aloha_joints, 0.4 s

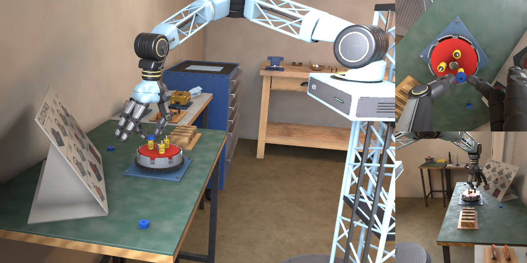R joints 45 72 71 103 104 -67 -160, 732 2 974, 2 0 -100, 85 53 2, 23, tips 0 -25 176, 30 110 169, 0 22 178, -30 103 173. Torso joints 630. Base. Camera 664 1191 1353, -7 -95 -30, -100 6 3
[0.790, 1.253, 1.239, 1.795, 1.815, -1.176, -2.790, 0.15, 0.000, -0.025, 0.176, 0.030, 0.110, 0.169, 0.000, 0.022, 0.178, -0.030, 0.103, 0.173, 0.630, 0.000, 0.000, 0.000]

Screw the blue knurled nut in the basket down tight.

[0.790, 1.253, 1.239, 1.795, 1.815, -1.176, -2.790, 0.20, 0.000, -0.028, 0.176, 0.030, 0.119, 0.162, 0.000, 0.025, 0.178, -0.030, 0.115, 0.166, 0.630, 0.000, 0.000, 0.000]
